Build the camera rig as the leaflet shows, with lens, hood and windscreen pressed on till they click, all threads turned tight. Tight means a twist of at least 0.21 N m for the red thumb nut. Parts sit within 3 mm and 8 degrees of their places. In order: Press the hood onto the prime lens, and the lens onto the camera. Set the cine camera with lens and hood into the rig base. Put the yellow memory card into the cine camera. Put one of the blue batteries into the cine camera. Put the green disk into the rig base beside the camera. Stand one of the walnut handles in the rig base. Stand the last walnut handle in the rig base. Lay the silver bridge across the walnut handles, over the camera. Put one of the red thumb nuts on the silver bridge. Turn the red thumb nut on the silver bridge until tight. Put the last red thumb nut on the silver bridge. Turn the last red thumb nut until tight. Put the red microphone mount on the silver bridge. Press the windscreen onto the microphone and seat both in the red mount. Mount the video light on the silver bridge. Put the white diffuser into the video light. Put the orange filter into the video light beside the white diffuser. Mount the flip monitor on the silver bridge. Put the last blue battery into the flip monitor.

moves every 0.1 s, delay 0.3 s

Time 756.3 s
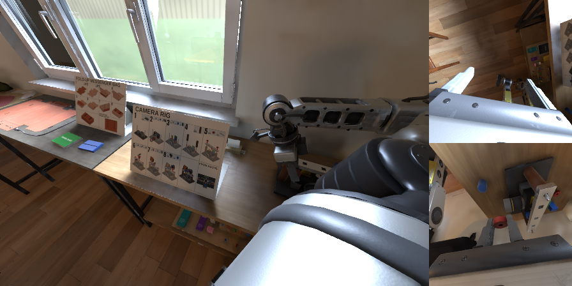C541 R560593309544587478542501591027e606539296 L388557246491599512577500564110e388511168 E460541

R564503504e501469462
R564503503e500483467
R562504502e499491475
R550504501e499496484
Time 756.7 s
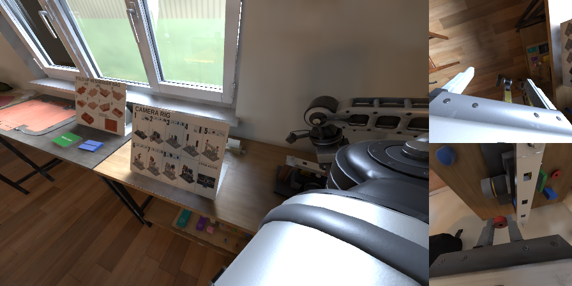C541 R592595310545587478542501591027e613524272 L388557246491599512577500564110e388511168 E460541

R536502501e500500489
R519501501e500500495
hold
hold
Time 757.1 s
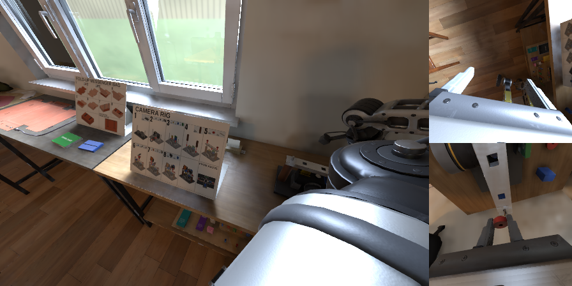C541 R616596311545587478542501591027e613519260 L388557246491599512577500564110e388511168 E460541

hold
hold
hold
hold
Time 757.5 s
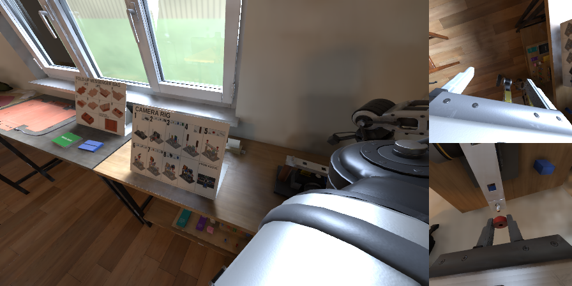C541 R623597311545586478542501591027e613519259 L388557246491599512577500564110e388511168 E460541

Re499495502
Re496483508
Re492473514
Re490473516
Re490475514
Re489476515
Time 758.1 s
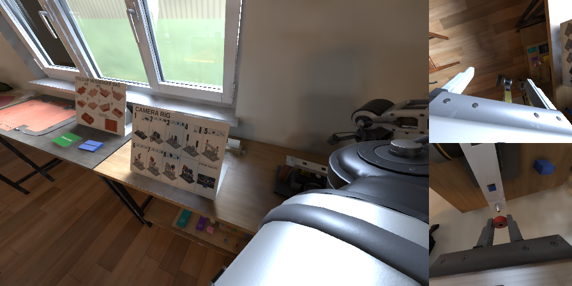C541 R623597311545586478542501591027e612516261 L388557246491599512577500564110e388511168 E460541

Re487477516
Re486478517
Re486480517
Re485481518
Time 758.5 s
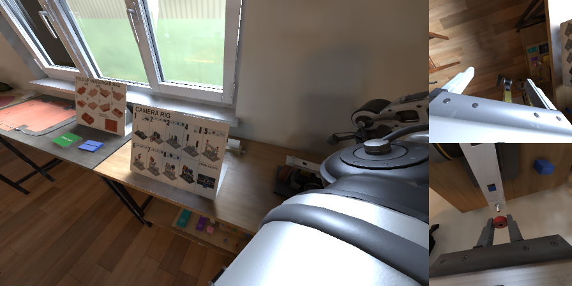C541 R622597311545586478542501591027e607504268 L388557246491599512577500564110e388511168 E460541

Re483482519
Re482484520
Re482485519
Re482487520
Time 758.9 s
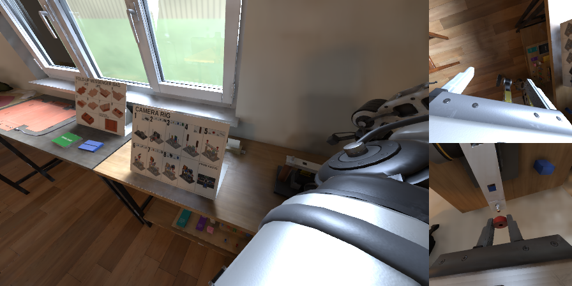C541 R623597311545586478542501591027e601495276 L388557246491599512577500564110e388511168 E460541

Re481488520
Re480490520
Re483493516
hold
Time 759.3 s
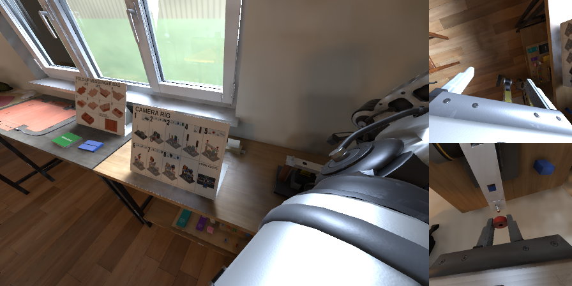C541 R622597311545586478542501591027e593488285 L388557246491599512577500564110e388511168 E460541

hold
R496501503501501501500
R492501505
R493503504
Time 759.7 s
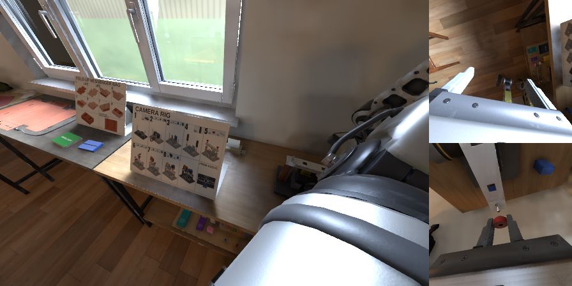C541 R623596311545586478542501591027e586485291 L388557246491599512577500564110e388511168 E460541

R496504501
R499505500
R500505500
R500505500
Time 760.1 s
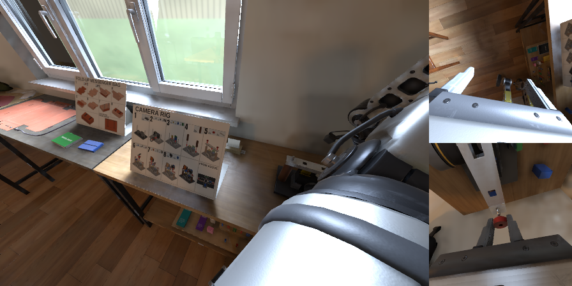C541 R620597313545587479543500590027e587486292 L388557246491599512577500564110e388511168 E460541

R500506500
R501504500
hold
hold
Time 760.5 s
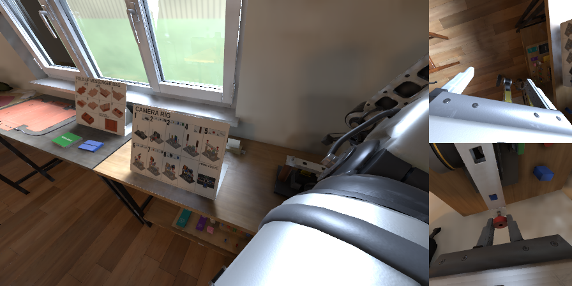C541 R620599313545587479543500590027e587487293 L388557246491599512577500564110e388511168 E460541

hold
hold
R501499500
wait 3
R501504499
R502507499500500500512
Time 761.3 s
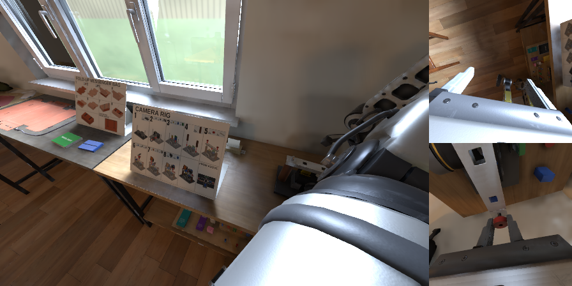C541 R620600313544587479543500590027e587488293 L388557246491599512577500564110e388511168 E460541

R502506499
hold
hold
R499500500
hold
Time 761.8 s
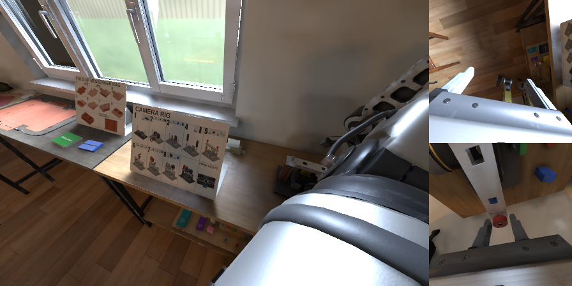C541 R620602313544587479543500590039e588489294 L388557246491599512577500564110e388511168 E460541

R500500500500499500500
R500500501498491501500
R501499501496482502500
R501499501494472503500
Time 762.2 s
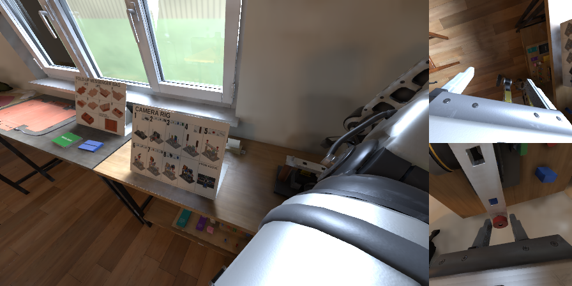C541 R620602313544587479543500590039e588489295 L388557246491599512577500564110e388511168 E460541

R501500502492465504500
R501500502491461504500
R501500502491460504500
R500500501490461504500
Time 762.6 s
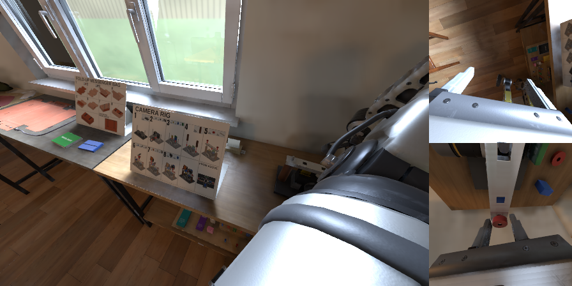C541 R621602313547588488511508599039e587487294 L388557246491599512577500564110e388511168 E460541

R498500499490461505500
R498501499490461505500
R497502499490461505500
R497502499490460505500
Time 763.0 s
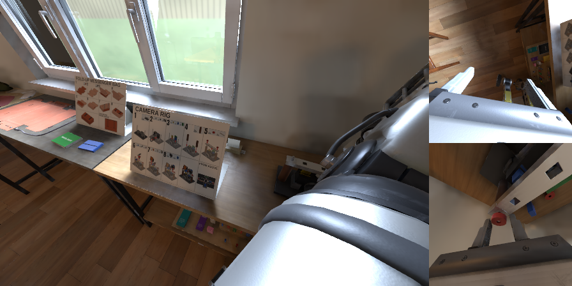C541 R621601315544590504452520585039e585484292 L388557246491599512577500564110e388511168 E460541

R498502499490460504500
R499502498490461504500
R499502498490461504500
R499501499490460504500
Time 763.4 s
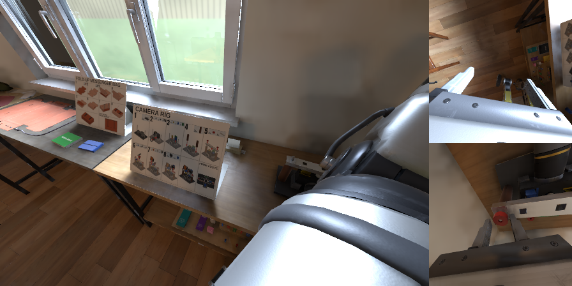C541 R621601315532594514411524539039e582482292 L388557246491599512577500564110e388511168 E460541

R499500498490460504500e496504512
R499500498491461504500e493506518
R499500499491461504500e490508522
R499499499491461504500e492509519
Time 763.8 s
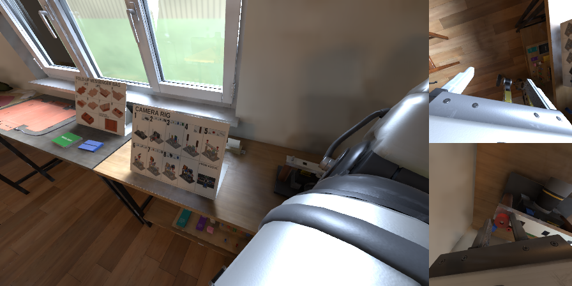C541 R620602314518597515403521485039e582483293 L388557246491599512577500564110e388511168 E460541

R499499498491462504500
R500500498493469503500e499506508
R500500499495478502500e497505510
R500500500497488501500
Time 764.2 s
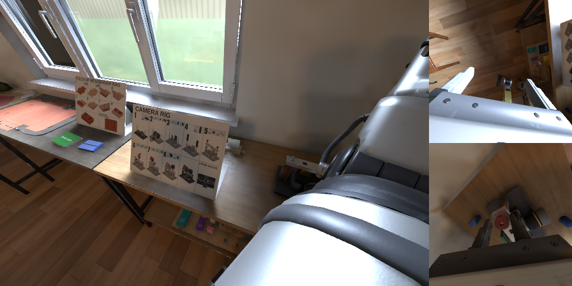C541 R619601313503600506434507426039e578486302 L388557246491599512577500564110e388511168 E460541

R500500500
hold
hold
hold
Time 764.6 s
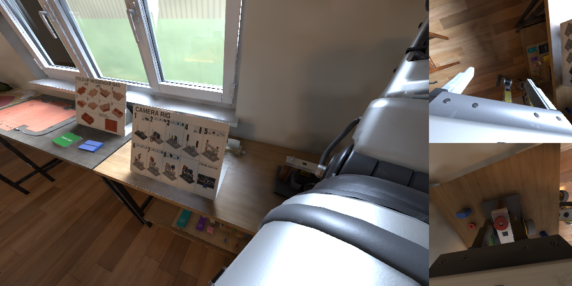C541 R619602313499600500457500409039e578488305 L388557246491599512577500564110e388511168 E460541

hold
R500500500501493500500
R500500500501487500486
R500500500500490500500
hold
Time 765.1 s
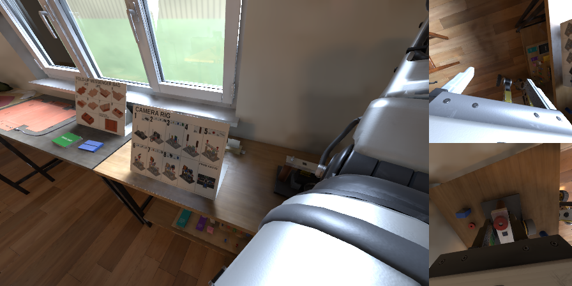C541 R619602313500600500457500410039e577488305 L388557246491599512577500564110e388511168 E460541

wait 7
R499502500
R499503500500504500500
R499503500500523501500
R499503500499543501500
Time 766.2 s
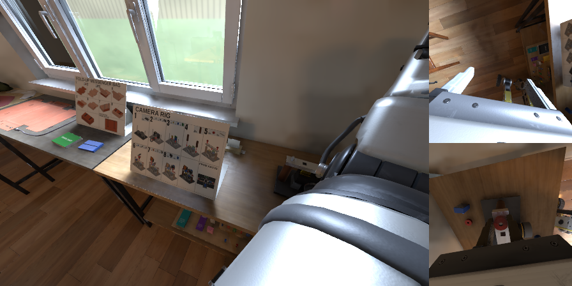C541 R619602313499600501469500405028e579488304 L388557246491599512577500564110e388511168 E460541

R500502500499553501500
R500502500499555500500
R500502501499555500500
R501502501500555500500
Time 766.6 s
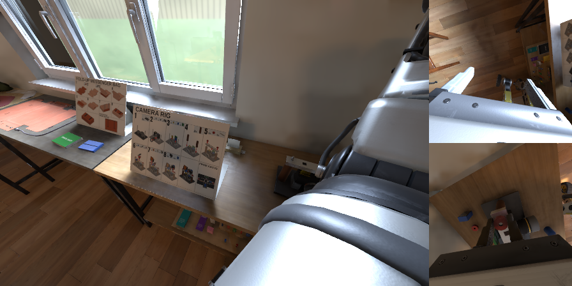C541 R619602313499600501439500420028e576489307 L388557246491599512577500564110e388511169 E460541

R501502501500555500500
R501502501499555500500
R502502501499555500500
R502502501500555500500
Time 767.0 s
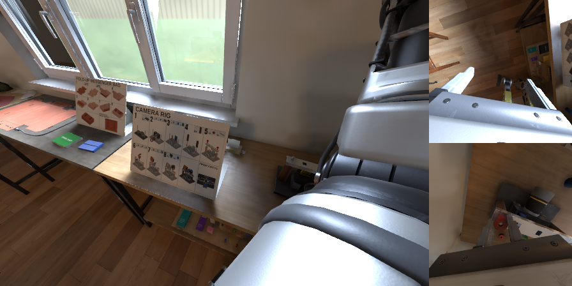C541 R619602313499600501400499491027e571493314 L389557246491599512577500564110e388511169 E460541

R503502501500555500500
R503502501499556500500
R504502500499556500500
R504501500499555499500
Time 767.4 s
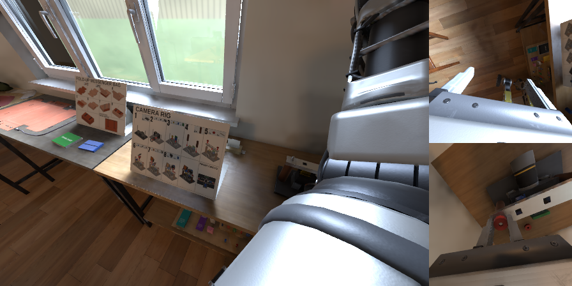C541 R618602313499600501426499567027e567498320 L389557246491599512577500564110e388511169 E460541

R504501499499555499500
R504501499499555499500e498506503
R504501498499555499500e499505502
R504501498499556499500e501501500
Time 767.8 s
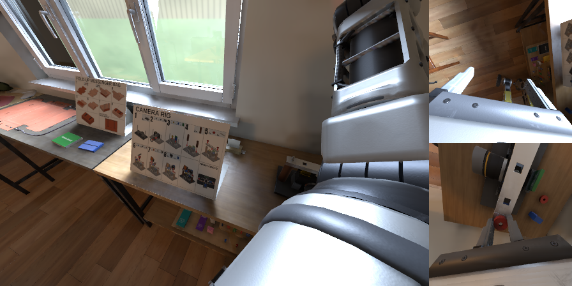C541 R618602313498600501499499600027e563503324 L389557246491599512577500564110e388511168 E460541

R503501498499556500500e501501501
R503501497499555500500e503500499
R503501497498555500500
R502501497498555500500e501500499
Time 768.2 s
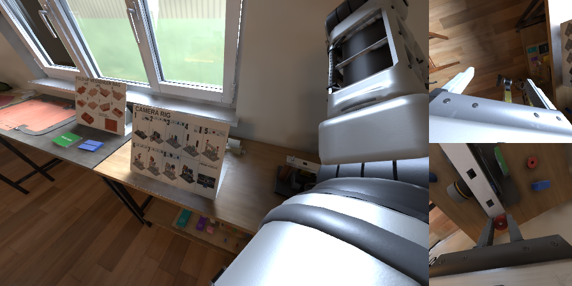C541 R618602314499600501573500568027e563504325 L389557246491599512577500564110e388511168 E460541

R502501497498555500500
R502501497499556500500e501500500
R502501497498556500500e501500500
R501501497498551500500e500500500
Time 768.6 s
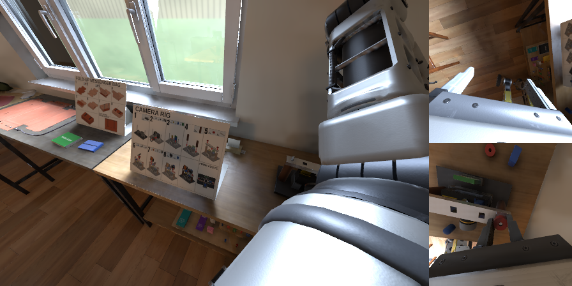C541 R619602314498600501600502492027e563504325 L389557246491599511577500564110e388511168 E460541

R501500497499532500500
R501500498499512500500
hold
hold
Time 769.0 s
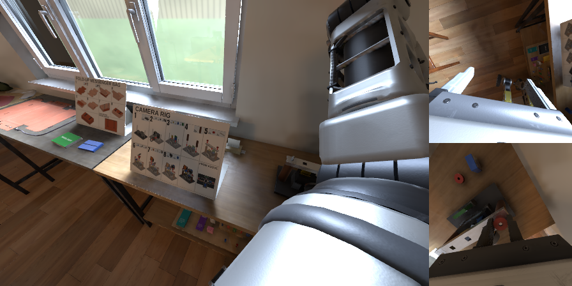C541 R619602314499600501563501423027e563504325 L388557246491599512577500564110e388511168 E460541

R501500498500477499510
R501500498500454499500
R501500498500446499500
R500500500500446500500
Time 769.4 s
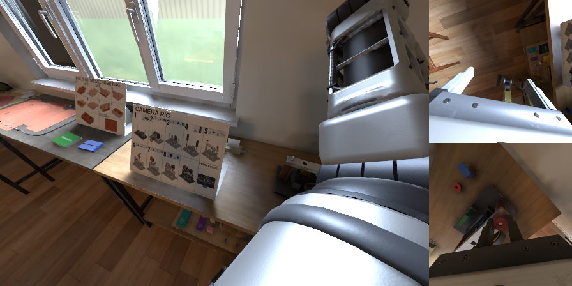C541 R619602313499600501555501416027e563504325 L388557246491599512577500564110e388511168 E460541

R499500500500446500500
R500500500501445500500
R500500500501445500500
R501500500500446500500e511488486
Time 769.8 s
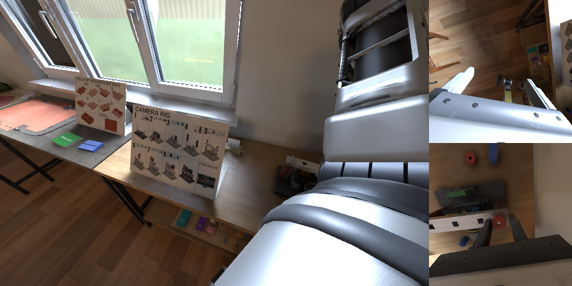C541 R619602313499600500597501477037e565500322 L388557246491599512577500564110e388511168 E460541

R500500500500446499500
R500500500501446500500
R500500500501446500500
R500500500500446500500
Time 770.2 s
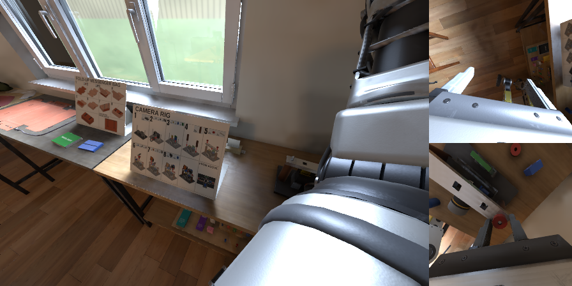C541 R619602313499600500583501556037e569495317 L388557246491599512577500564110e388511168 E460541

R500500500500446499500
R500500500501446499500e506496492
R500500500501446500500e502499499
R500500500500446500500e500501501
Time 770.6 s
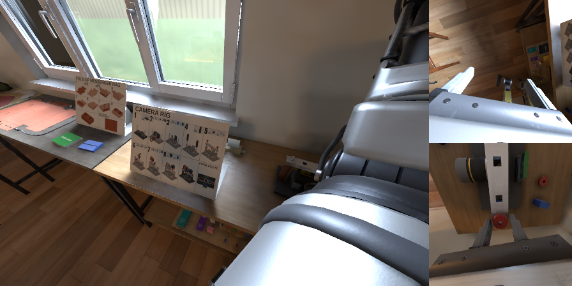C541 R619602313499600500515500599037e574491310 L388557246491599512577500564110e388511168 E460541

R500500500500446500500e500501501
R500500500500446500500e499500501
R500500500500446499500e500500500
R500501500501445500500e500500500
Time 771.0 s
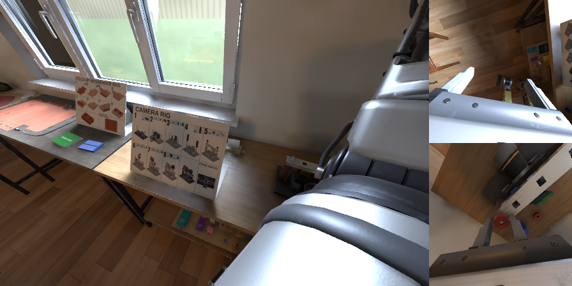C541 R619602313499600501437499578037e576490308 L388557246491599512577500564110e388511168 E460541

R500500500501445500500e500500500
R500500500500446499500e499500500
R499500500500446499500e499500500
R500500500501449500500e502499498
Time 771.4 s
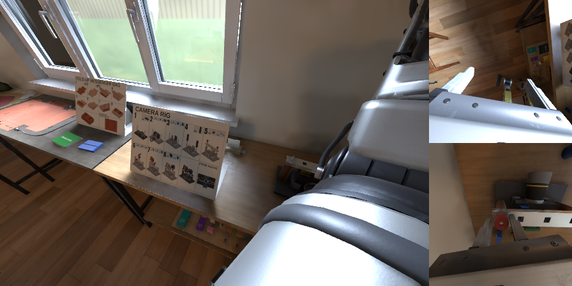C541 R619602313499600501400499506037e576490308 L388557246491599512577500564110e388511168 E460541

R500499501500468500500
R499500502500493500488
R499500502500522500500
R500500501500544500500
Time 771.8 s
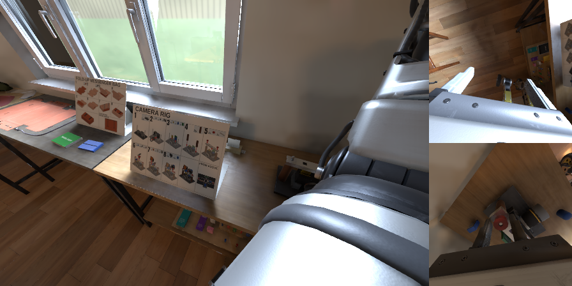C541 R619602313499600501427500432037e576490308 L388557246491599512577500564110e388511168 E460541

R501500501500553500500
R501500501499555500500
R501500501499555501500
R501500501500555500500
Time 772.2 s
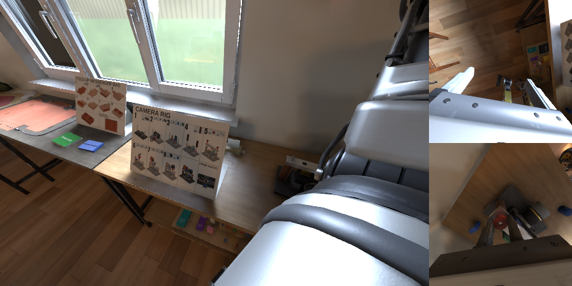C541 R618602313499600501412500452027e574491311 L388557246491599512577500564110e388511168 E460541

R501500501500555500500
R500500501500555500500
R500500501499555500500
R500500501499555501500
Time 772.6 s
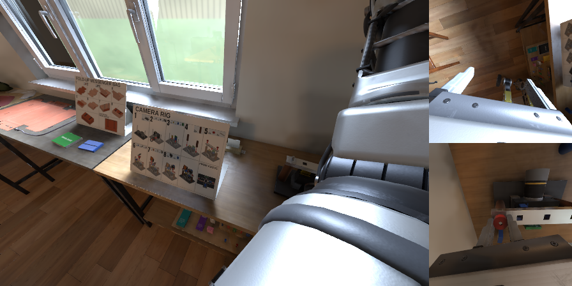C541 R619602313499600500403499523027e569496318 L389557246491599512577500564110e388511168 E460541

R500500501500554501500
R500500501500554500500
R500500501500555500500
R500500501500555500500e497504503
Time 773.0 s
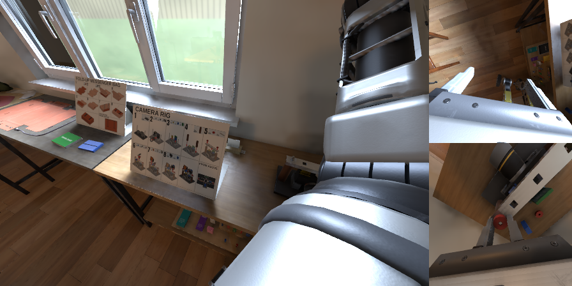C541 R619602313499600500461500592027e565501323 L388557246491599512577500564110e388511168 E460541

R500500501499555500500
R500500501499555501500e501498499
R500499501500554500500
R500499501500554500500e501497498
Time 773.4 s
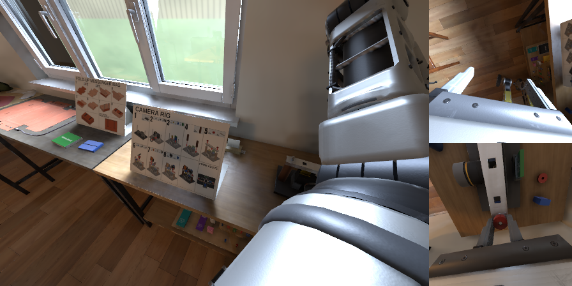C541 R619602313499600501542500591027e562504325 L388557246491599512577500564110e388511168 E460541

R500499501500555500500
R501499501500555500500e500500500
R501499501500555500500e501499499
R501499501500555500500e501498499
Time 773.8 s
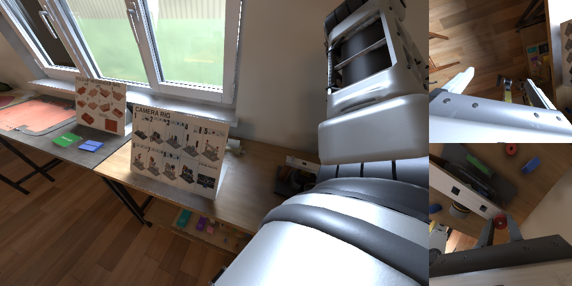C541 R618602313499600500595501530027e562504325 L388557246491599512577500564110e388511168 E460541

R501499501500554500500e500499500
R501499501500554500500e501498499
R501499501500555500500e500499499
R501499501500551501500
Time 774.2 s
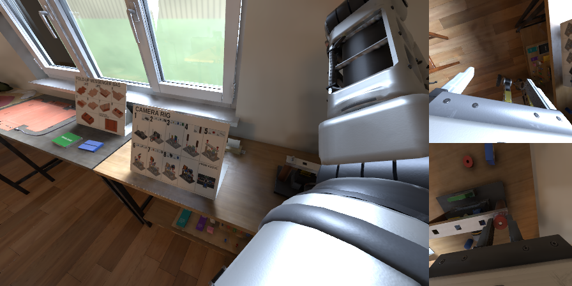C541 R618602313499600500586501449027e562504326 L388557246491599512577500564110e388511168 E460541

R501499501500532500500
hold
R501499501500501500500
hold
